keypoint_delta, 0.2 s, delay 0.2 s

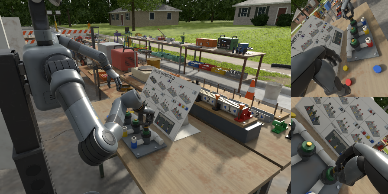R -4 528 864, 0 100 1, 70 -1 71, 18, tips 16 32 123, 25 66 124, 6 68 124, -13 42 57. L -237 459 1269, 0 100 0, -85 0 52, 69, tips 17 -4 124, 27 -89 125, 6 -90 125, -13 -40 66. Base. Camera 665, 0 39 92, 100 0 0

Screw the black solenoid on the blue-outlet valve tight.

R503503503505499517496500479t505530487i499485495m500489496r500500500 L501501501504499498496500502t500500500i500500500m500500500r500500500 B500500500
